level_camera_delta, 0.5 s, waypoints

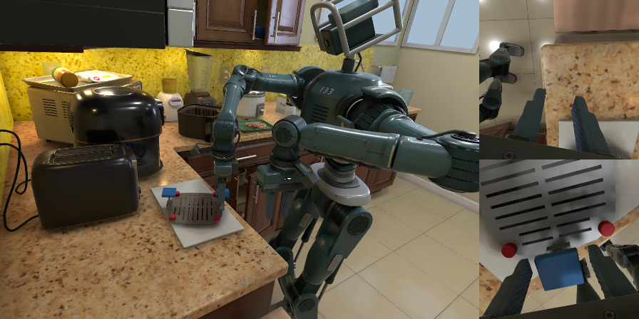R -21 477 770, 0 100 1, -9 -1 100, 64. L 122 401 576, 0 100 -1, -95 0 -30, 31. Base. Camera 549, 3 42 91, 100 -8 0

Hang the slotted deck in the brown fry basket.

R500503500500499500460 L500500500 B500500500
